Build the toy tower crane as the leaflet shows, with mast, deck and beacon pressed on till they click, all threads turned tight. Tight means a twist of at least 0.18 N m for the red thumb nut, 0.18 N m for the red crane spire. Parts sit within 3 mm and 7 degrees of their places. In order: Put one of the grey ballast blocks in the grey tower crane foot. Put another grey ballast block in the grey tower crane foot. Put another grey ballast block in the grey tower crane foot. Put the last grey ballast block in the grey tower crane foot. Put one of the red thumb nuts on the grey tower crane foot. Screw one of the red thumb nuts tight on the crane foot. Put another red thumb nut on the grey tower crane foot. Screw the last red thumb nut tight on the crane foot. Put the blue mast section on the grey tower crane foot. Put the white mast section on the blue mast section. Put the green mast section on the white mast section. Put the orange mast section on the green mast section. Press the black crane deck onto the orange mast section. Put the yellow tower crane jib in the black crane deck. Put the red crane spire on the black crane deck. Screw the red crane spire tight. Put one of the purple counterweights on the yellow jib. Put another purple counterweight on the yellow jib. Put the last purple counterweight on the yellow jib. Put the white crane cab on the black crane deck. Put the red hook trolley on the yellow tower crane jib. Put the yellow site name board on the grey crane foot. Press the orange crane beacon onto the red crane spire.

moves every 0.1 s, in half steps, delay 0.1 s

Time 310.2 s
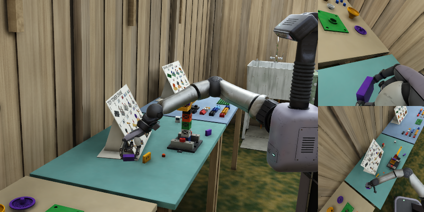C514 R478637592503596471401500490021t513521604i512572605m505538553r492536547e565574638

R528546556423488493500
R525566550429490493500
R520580537446492495500
R513582521464496498500
R508560507
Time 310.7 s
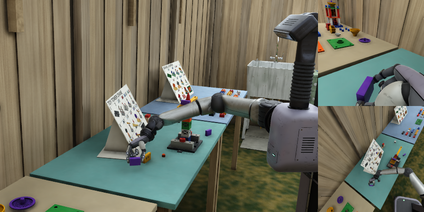C514 R484648602512568428401500483021t513521604i512572605m505538553r492536547e571596644

R506534502
hold
hold
hold
hold
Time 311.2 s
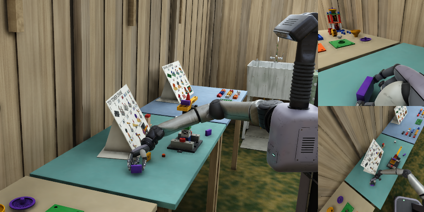C514 R485654602512564424402498483021t513521604i512572605m505538553r492536547e570599643

R504506498
R506510498498498502500
R506514498
R504512498
hold
hold
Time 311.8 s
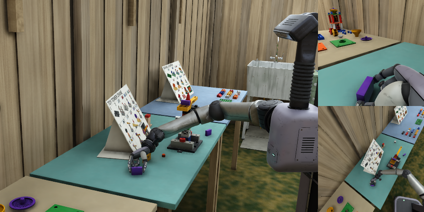C514 R486656602513564424402498482021t513521604i512572605m505538553r492536547e570600643

hold
Rt501514497i502485499r500501500
Rt500505499i500495500r500501500
Rt500499500i500501500r500499500
Rt500498500i500502500r500499500
Rt500497500i500503500
R500494500t500496500i500504500
R499462514502500500500t500481500i500511499m500499504r500499504
R496428526508500499500t500480500m500498506
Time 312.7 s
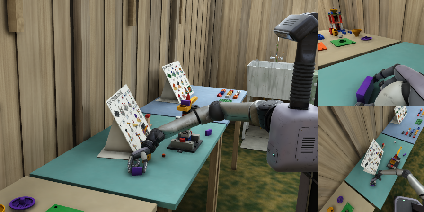C514 R486656602513564424402497482027t513518604i512576605m505538553r492535547e570600642

R495410522528500504500t500484500i500505500m500499507r500500505
R496410506553500509500t500492500i500498501m500500505r500500505
R497432486573500511500t500497500i500496501m500501504e519422515
R498454474583500515500e506426504
R498474466589500516500e493426490
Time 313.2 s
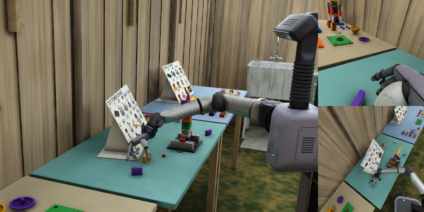C514 R485643605511579440402500481050t513497605i512583606m505537561r492534554e573589646

R498490466587500518500m500500501e478428477
R496514470577500517500e472446472
R496536476561500516500
R497538484539500512500
R497524492520500507500
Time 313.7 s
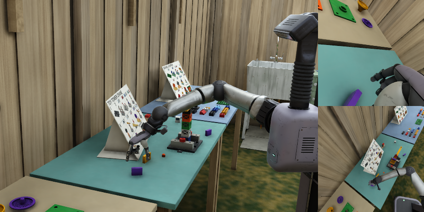C514 R484643601503600491402501481050t513497605i512582606m505537562r492534555e569577642

hold
hold
R502500498
hold
hold
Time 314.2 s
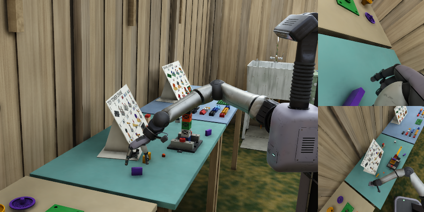C514 R484647600500600500402500481050t513497605i512582606m505537562r492534555e567577640

R502510500t500503500i500497500
R502522500502500498500t500504500
R502532502t500504500i500497500
R502536500t500504500i500497500
R502530500t500503500
R502522498t500503500i500497500
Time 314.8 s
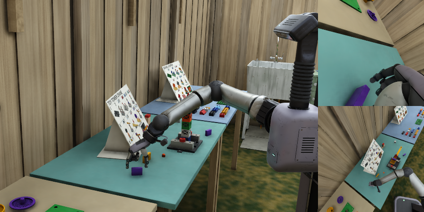C514 R484651600501600500402501481043t513502605i512578606m505537562r492534555e566578640

R502514498t500503500i500497500
Rt500503500
Rt500503500i500497500
Rt500503500
Rt500503500i500498500
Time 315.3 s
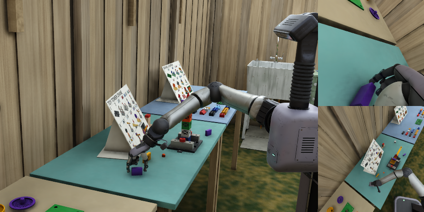C514 R484654600501600500402501481034t513508605i513572606m505537562r492534555e565579639

Rt500503500i500497500
Rt500503500
Rt500503500i500497500
Rt500504500i500497500
Ri500496500
Rt500504500i500496500
Rt500504500i500495500
Rt500505499i500496499
Rt500510498i501490498m500500497r500500498
R502492498t501515497i502486497
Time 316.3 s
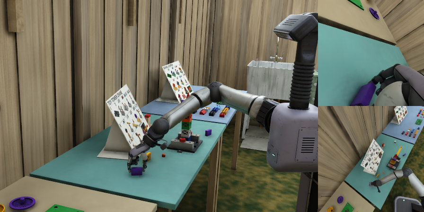C514 R484654600501600500402501481026t513514604i512566605m505537562r492534555e565579639

R503458492500500502500r500500498
R507418484502500502500t501515498i501485498m500500497r500500498
R516384463504502504500r500500498
R524368444508502503500m500500497r500500498e518454503
R532362432510504505500
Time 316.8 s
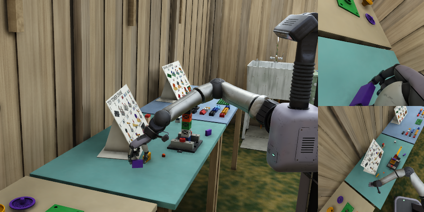C514 R485642597500600501402500481025t513514605i512565605m505537558r492534552e567575640

R533360428510504505500t501515497m500500497r500500498
R535360426510504505500
R535360426510504505500
R535362426510504505500m500501498r500501498e500434466
R535360426510504505500e497434458
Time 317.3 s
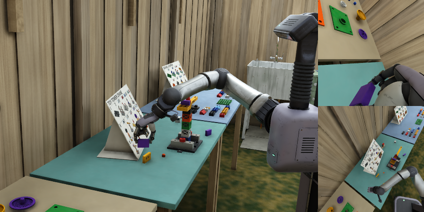C514 R491615583496600508401497484025t513514605i512565605m505537554r492534549e569564637

R535362426512504503500e497432452
R533368428510504503500e499434448
R525404446508502503500r500501499
R516444469
hold
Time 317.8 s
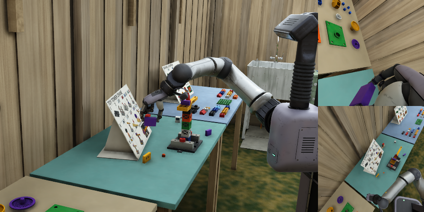C514 R497591571493599515401495486025t513514604i512566605m505538553r492536547e569551628

hold
hold
hold
B500499499
B498493492
B495481479
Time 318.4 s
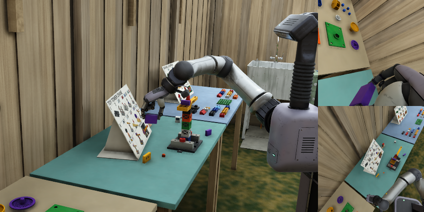C514 R497589571493598516401495486025t513514604i512566605m505538553r492536547e570549629

B492468463
B489456450
B486447440
B484442434
B483440432
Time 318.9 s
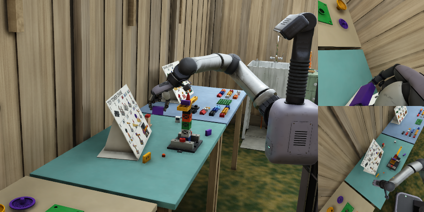C514 R507589615496598517400495503025t513514604i512566605m505538553r492536547e591549663

B484442433
B485447439
B488455448
B491465460
B494477474
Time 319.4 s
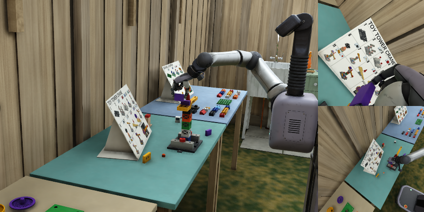C514 R532589670499599517403495525025t513514604i512566605m505538553r492536547e622549696

B498491489
hold
hold
hold
hold
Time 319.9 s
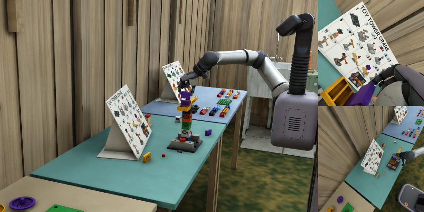C514 R536589676500598517404495528025t513514604i512566605m505538553r492536547e625549698

hold
hold
Rt499515497i502485497
hold
hold
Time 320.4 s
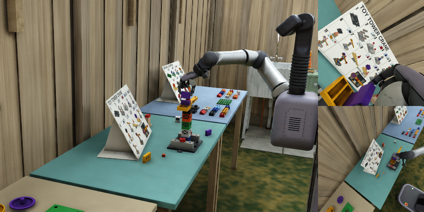C514 R536589676500599517404495528025t512514604i512566605m505538553r492536547e625549699

R495500487516504500500
R491504475530508500500
R490524473530508500500t503515498
R494542480
R498540492
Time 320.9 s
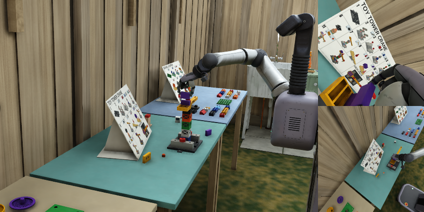C514 R535591674501596529405492530025t512514605i513565605m505538553r492536547e621546694

hold
hold
R501502497
hold
hold
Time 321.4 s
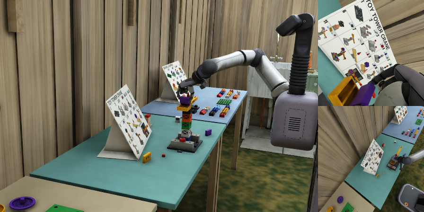C514 R535595674501595531405491531025t513514605i513565605m505538553r492536547e620547694

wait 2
R500504496503500501500
R498508496505500502500
R497510495
R498510496
R500508496
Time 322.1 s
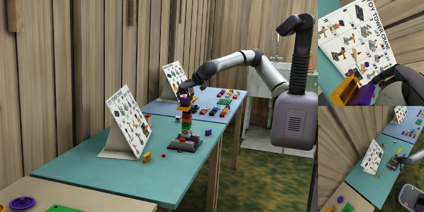C514 R535597674501594533405490531025t513514605i513565605m505538553r492536547e620546694

hold
R503504496
R502502495
R502502495
hold
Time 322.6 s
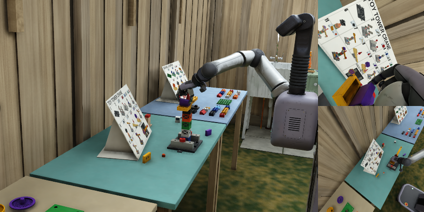C514 R535598673500594533405490531025t513514605i513565605m505538553r492536547e619547694

R503500496497500499500
R502502499493500499500
R502504504480500501500e511520521
R501506511467502502500
R500510516455502501500
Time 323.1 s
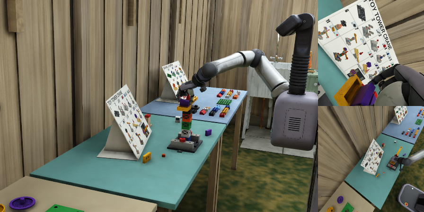C514 R535598673501596529405491531025t513514605i513565605m505538553r492536547e620547695

R501510518452502499500
R500508513463502499500
hold
R500500500491500500500
hold
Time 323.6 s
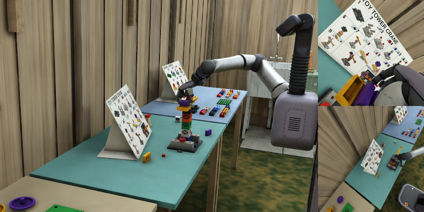C514 R535600676501600503406500534025t513514605i513565605m505538553r492536547e625554701

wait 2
Rt500512498i501489499
Rt500504500i500496500
Rt500499500i500501500
R499492498t500498500i500502500
R499458498t500497500i500503500
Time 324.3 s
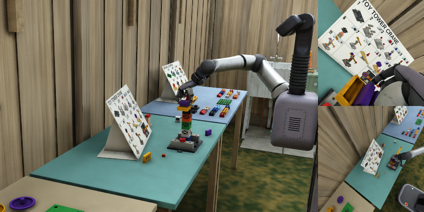C514 R535600675501600502406500533027t512513605i512566605m505538553r492536547e625554701

R499416498t500496500i500504500e503480489
R501376497t500488500i500511500m500499504r500499504e504468482
R504354498i500509500m500500505e503462476
R512346509500496500500t500493500m500500505r500499504e507462476
R522350524500490500500m500500505r500499504e516470483
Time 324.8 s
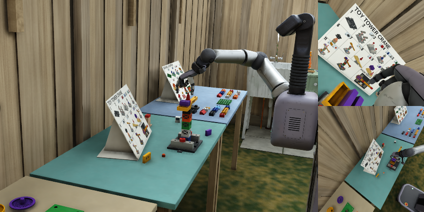C514 R535585676500600502406500534042t512503605i512577606m505537556r492535550e625550699

R542374557500480500500m500499504r500499504e535490506
R563406587500472500500m500499503e551512527
R579444612500464500500e566536546
R587470624500460500500m500500501r500500501e571552552
R590488629500458500500
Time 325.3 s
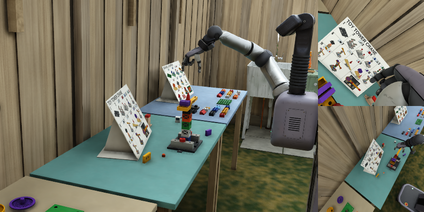C514 R545561690500600502402500518044t512500605i512578605m505536562r492534555e635551703

R591496631500458500500
R591500631500458500500
R592502632500456500500
R589514632500454500500
R585530625500452500500
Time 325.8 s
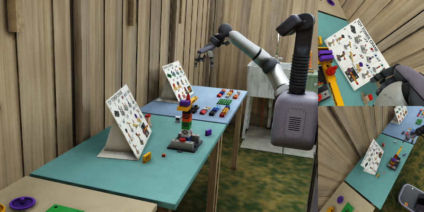C514 R563560717499600501401500489045t512500605i512578605m505537562r492534555e646560709

R572566604500452500500
R556600579502454499500
R535632549502458499500
R518648525502462499500
R506656508500466500500
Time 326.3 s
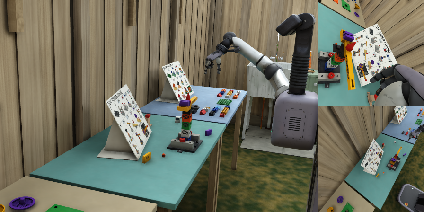C514 R575574734499600500408499462045t512500605i512578605m505537562r492534555e650568712

R502660499500468500500
R501660497499468498500
R501660497499468498500
R501660497500468500500e499542507
R499660498500470500500
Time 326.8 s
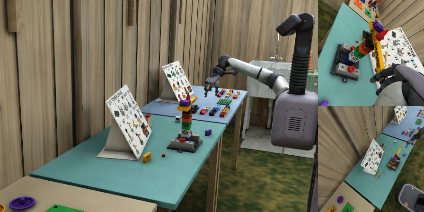C514 R576606735500600500419500441045t512500605i512578605m505537562r492534555e654578714

R501658497500470500500
R502652499500474500500
R502636499500478500500
R501616497
R501578497500492500500
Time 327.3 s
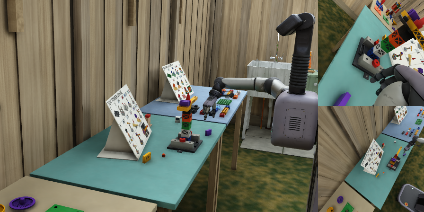C514 R576639735500600499433500426045t512500605i512578605m505537562r492534555e649585715

hold
hold
hold
hold
hold
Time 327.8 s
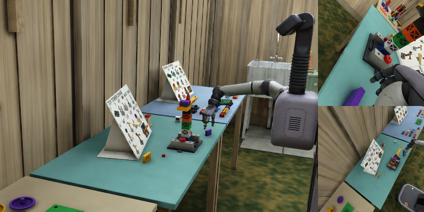C514 R576647735500600499435500424045t512500605i512578605m505537562r492534555e648586715

hold
hold
R497498499
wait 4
R502518499t500503500i500496500
R502536499503502501500
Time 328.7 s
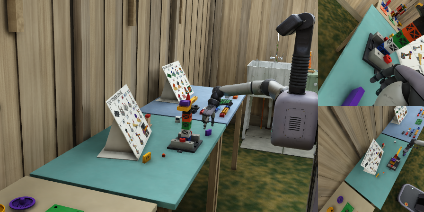C514 R575647735500600499435500424045t512500605i512578605m505537562r492534555e648586715

R502544499i500496500
R501538497t500502500i500496500
R501524497500500500500i500496500
Rt500502500i500496500
Ri500496500
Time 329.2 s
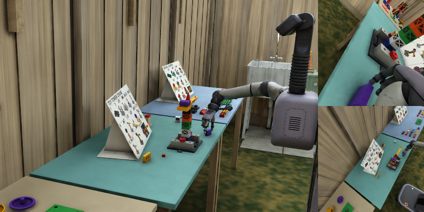C514 R576654735500600500434500425038t512504605i512572605m505537562r492534555e647587715

Rt500502500i500495500
Ri500495500
Rt500502500i500495500
Rt500502500i500495500
Rt500502500i500494500
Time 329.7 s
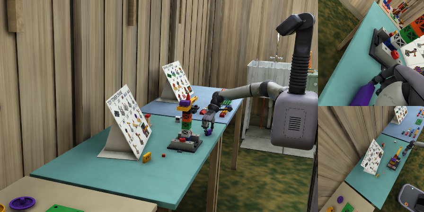C514 R576654735500600500434500425031t512507605i512564606m505537562r492534555e646587715

Rt500502500i500494500
Rt500500499i500498500
Rt501506500i501494499m500500499r500500499
Rt501512499i502489497m500500497r500500497
Rt501515499i502486497
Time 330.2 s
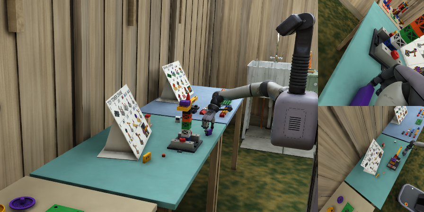C514 R576654735500600500434500425029t513507605i513560606m505537562r492534555e646587715

Rm500500497
R499492498t501516498i501486496m500500497r500500498
R498458492500502500500r500500498
R496420484501506502500m500500497r500500498
R492386468502514504500
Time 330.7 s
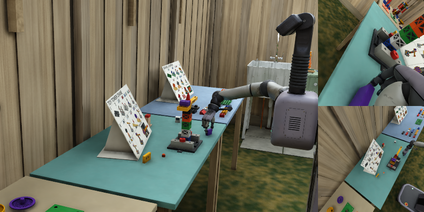C514 R575651735500600500434500425027t513508605i512560605m505537557r492534551e648586715

R488368452503522505500m500500498r500500498
R485362442504528507500m500500498
R482358437504530507500
R481358435504530507500m500501498r500501498
R480358433504532507500
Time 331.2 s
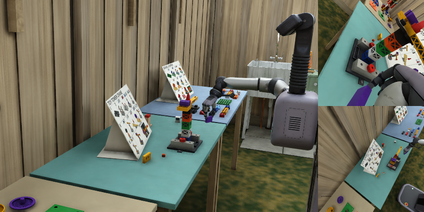C514 R572626725496600503423499436027t513509604i512560605m505537554r492534549e659584714

R480358433504532507500
R480358433504532507500
R482358433506532506500
R482358433506532506500
R479358432506532506500
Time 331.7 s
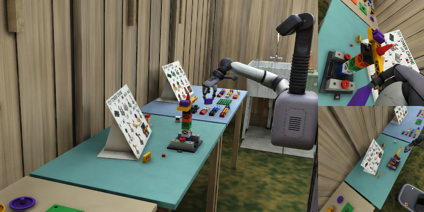C514 R568598713493599507411497454028t513509604i512560605m505538553r492535547e659579713

R481366435506530506500e463450495
R486402453t499515499r500501500
R494444472502512504500
hold
hold
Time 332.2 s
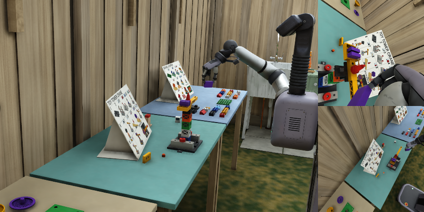C514 R565577704491599512405495468028t512508605i512559605m505538553r492536547e654572713

Rt501516498
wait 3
R499500498
hold
hold
R499500498 B505500500
B517501502
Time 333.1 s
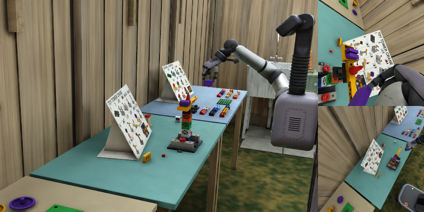C514 R565577704491599512405495469028t511508605i512560605m505538553r492536547e653572713

B532502503
B542503504
B543502504
B533501503
B516501501
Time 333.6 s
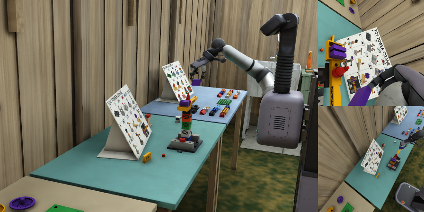C514 R545578708491599511406496467028t511508605i512560605m505538553r492536547e634572718

hold
Rt502515499i502486497
hold
hold
hold
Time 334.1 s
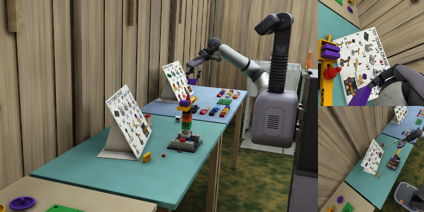C514 R545577708491599512406495467028t512508605i512560605m505538553r492536547e633572718

hold
hold
hold
hold
R485498454504522503500
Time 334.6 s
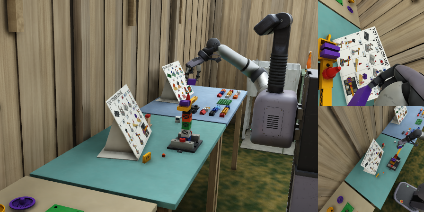C514 R544577708491599511406495467028t512508605i512560605m505538553r492536547e633572718

R472498408510544506500
R460498367515560508500
R455500354516568510500
R454504351516570510500e403400452
R455516357515568508500e386396433
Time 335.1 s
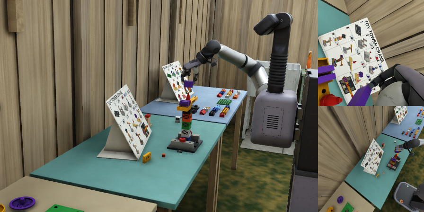C514 R538577689493597522400494498028t512508605i512560605m505538553r492536547e627564716

R460544381514558506500e391418433
R471572409511544503500e407448443
R483590446506528503500e436484468
R492592472
R499568489
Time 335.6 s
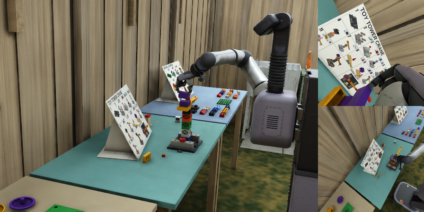C514 R532588670500595531405490530028t512508605i512560605m505538553r492536547e608550705

hold
hold
hold
hold
Rt500516498
hold
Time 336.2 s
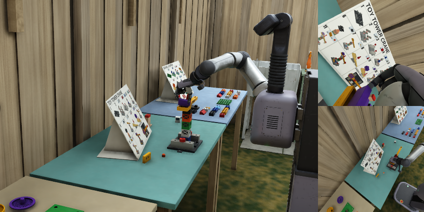C514 R532595670500595531406489532028t512508605i512560605m505538553r492536547e605551705

R500498496497498499500
R499498494495496498500
R500500496
R500504496
R501506497
